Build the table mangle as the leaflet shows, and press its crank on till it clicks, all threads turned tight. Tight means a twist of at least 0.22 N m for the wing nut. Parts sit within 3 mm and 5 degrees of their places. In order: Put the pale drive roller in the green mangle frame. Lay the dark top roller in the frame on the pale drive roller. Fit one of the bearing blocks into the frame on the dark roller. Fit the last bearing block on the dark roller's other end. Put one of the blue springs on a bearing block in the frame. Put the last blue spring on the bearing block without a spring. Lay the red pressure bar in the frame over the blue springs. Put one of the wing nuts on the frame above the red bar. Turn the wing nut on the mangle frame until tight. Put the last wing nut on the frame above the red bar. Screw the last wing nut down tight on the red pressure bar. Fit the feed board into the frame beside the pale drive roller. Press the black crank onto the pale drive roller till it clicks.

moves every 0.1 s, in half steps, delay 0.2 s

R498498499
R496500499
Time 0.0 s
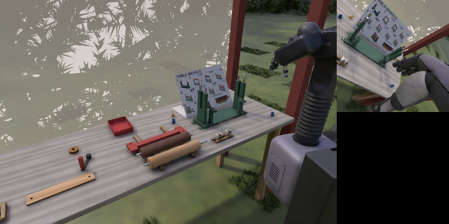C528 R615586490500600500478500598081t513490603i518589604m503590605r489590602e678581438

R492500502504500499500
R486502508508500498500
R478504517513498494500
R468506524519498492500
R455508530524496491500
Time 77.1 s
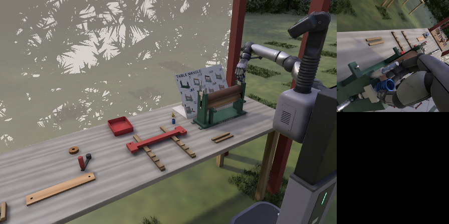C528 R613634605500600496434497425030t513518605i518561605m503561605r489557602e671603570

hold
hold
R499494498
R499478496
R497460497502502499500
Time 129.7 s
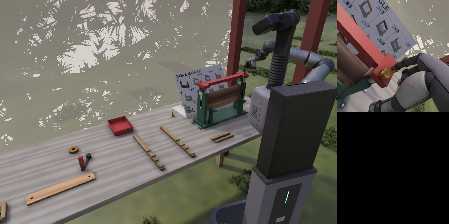C528 R621623596497600502449497586046t513500605i515581605m506536562r492534555e700600545

Ri497497500
Ri498496501
Ri498494501
Ri499494501
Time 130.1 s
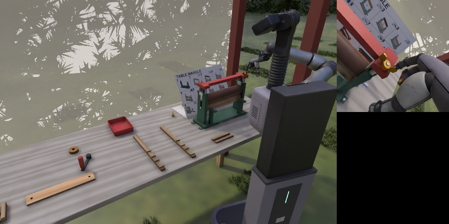C528 R625623594497600502449497586048t513499605i513584604m506536562r492534555e703602543

Ri499493501
R501498496
R502498493i500493501
R503498489i500493501
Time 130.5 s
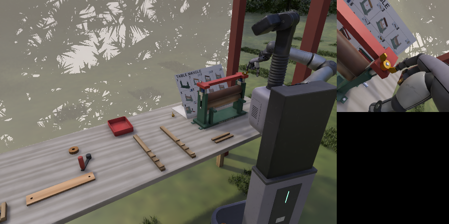C528 R625623594497600502449497586047t513500605i512581605m506536562r492534555e703602542

R502498485
R501498483i500492501
R501498483
R499498482i501492501
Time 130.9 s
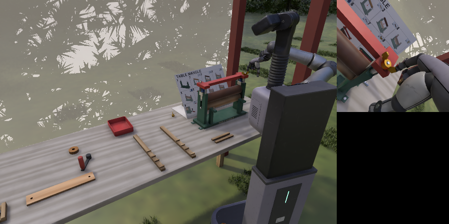C528 R625623593497600502449497586046t513499605i512581605m506536562r492534555e704602542

R497498482i502491501
R494498481
R492498481i502491501
R490498480
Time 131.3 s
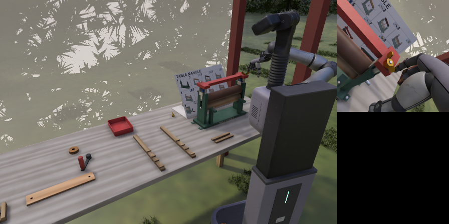C528 R625623591497600502450497586046t513499605i511580605m506536562r492534555e704602541

R488498481
R486498481i503490502
R484496482i504489502
R480496481i505488502
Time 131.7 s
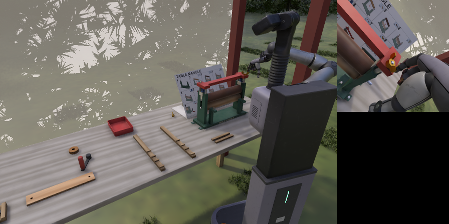C528 R625623590497600502450497587046t513499605i510581604m506536562r492534555e704602541

R478498482i506488502
R496496493500500500500i506487502
R498496494i507487502
hold
